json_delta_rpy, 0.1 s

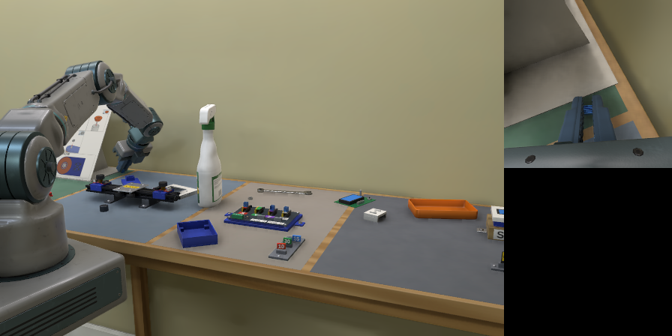R 697 465 19, 9 68 -73, 99 -14 0, 10. Base. Camera -357 -737 382, 81 53 -23, 55 -84 -1

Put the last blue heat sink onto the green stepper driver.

{"arm": {"position": {"x": -0.1, "y": -0.6, "z": 7.4}, "grip": 0.00}}
